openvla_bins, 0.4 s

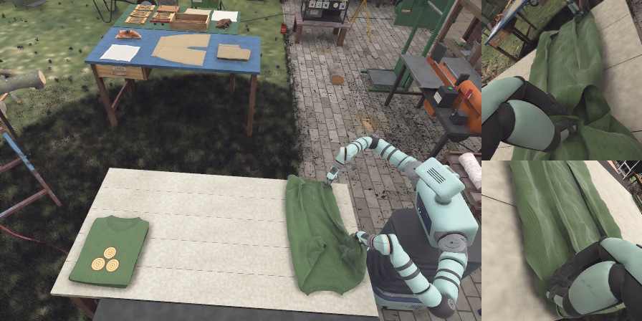R 514 137 1758, -4 68 73, -74 47 -48, 0, tips 15 37 102, 18 46 104, 7 46 104. L 536 382 1371, -4 68 73, 50 65 -57, 0, tips 18 -42 101, 18 -49 106, 6 -41 102. Base. Camera 1372, 4 -68 -73

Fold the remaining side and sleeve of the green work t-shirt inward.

130 128 128 128 128 128 0 128 128 128 128 128 128 128 128 128 95 127 128 128 115 115 0 128 128 128 128 128 128 128 128 128 128 128 128
